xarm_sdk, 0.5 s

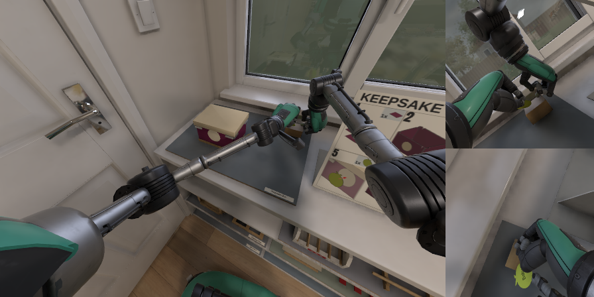R 759 -131 54, 47 43 -77, -20 -80 -57, 0, tips 21 44 80, 17 47 124, 6 43 74, -10 40 66, -22 39 59. L 717 -83 94, 62 -32 -71, -63 33 -70, 0, tips 10 -39 125, 18 -45 123, 6 -43 68, -10 -42 60, -22 -40 55. Base. Camera 177 26 458, 65 24 -72, 28 -96 -6
right.set_servo_cartesian([758.5, -131.3, 53.6, -143.6, -17.1, -26.0])
right.set_gripper_position(0)
right.move_thumb(21.3, 44.1, 80.4)
right.move_index(17.4, 47.4, 123.7)
right.move_middle(6.2, 43.4, 74.5)
right.move_ring(-10.0, 39.9, 65.9)
right.move_little(-22.1, 38.6, 59.5)
left.set_servo_cartesian([716.9, -83.1, 93.8, -135.4, 0.2, -117.4])
left.set_gripper_position(0)
left.move_thumb(9.9, -38.9, 124.7)
left.move_index(17.7, -44.9, 123.5)
left.move_middle(6.1, -43.5, 68.0)
left.move_ring(-10.3, -41.7, 59.9)
left.move_little(-21.8, -39.8, 54.7)
base.move(0.0, 0.0, 0.0)

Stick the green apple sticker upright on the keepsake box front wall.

right.set_servo_cartesian([758.4, -132.5, 49.8, -143.8, -16.9, -26.0])
right.move_thumb(21.2, 44.2, 80.4)
right.move_index(16.5, 49.6, 124.3)
right.move_middle(6.3, 43.7, 74.8)
right.move_ring(-10.0, 39.9, 65.8)
right.move_little(-21.7, 38.7, 60.2)
left.set_servo_cartesian([717.5, -83.4, 93.1, -135.5, 0.3, -117.4])
left.set_gripper_position(5)
left.move_thumb(16.0, -50.0, 121.8)
left.move_index(18.3, -39.6, 121.8)
left.move_middle(6.1, -43.9, 67.6)
left.move_ring(-10.4, -41.8, 59.6)
left.move_little(-21.4, -39.8, 54.8)
